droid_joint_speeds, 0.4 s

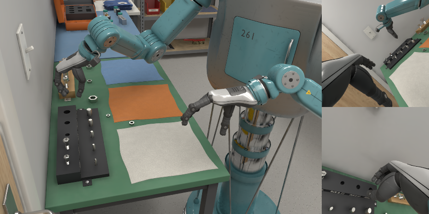R joints 32 26 -10 100 -5 -104 58, 519 -401 962, 2 -2 -100, 53 -85 2, 29, tips 15 25 124, 21 69 126, 4 69 125. L joints 23 27 -47 131 12 -61 24, 407 10 983, 32 -27 -91, -69 59 -42, 96, tips 15 12 123, 21 -106 124, 4 -106 125. Torso joints 364. Base. Camera 971 323 1430, -66 -54 -53, -65 76 4

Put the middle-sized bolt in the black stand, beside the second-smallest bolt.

[-0.34, 0.27, 0.46, 0.19, 0.25, 0.04, -0.13, 0.70, 0.000, 0.000, 0.000, 0.000, 0.000, 0.000, 0.000, 0.000, 0.000, 0.00, 0.00, 0.00, 0.00, 0.00, 0.00, 0.00, 0.00, 0.000, 0.000, 0.000, 0.000, 0.000, 0.000, 0.000, 0.000, 0.000, 0.000, 0.000, 0.000, 0.000]
